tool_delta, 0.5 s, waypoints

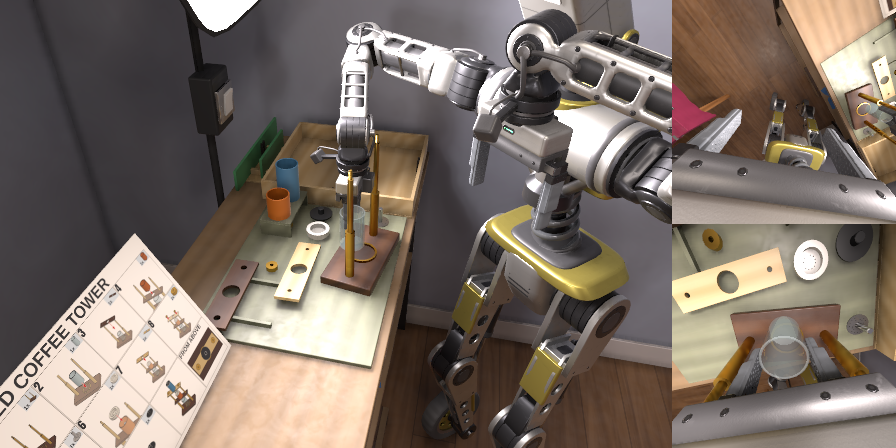R 31 726 996, 0 100 0, 25 0 97, 57. L 228 417 613, 0 100 0, -50 0 87, 110. Base. Camera 1664, 0 60 80, 100 1 0

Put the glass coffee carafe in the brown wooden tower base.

R476499500500500516495 L500500500 B500500500
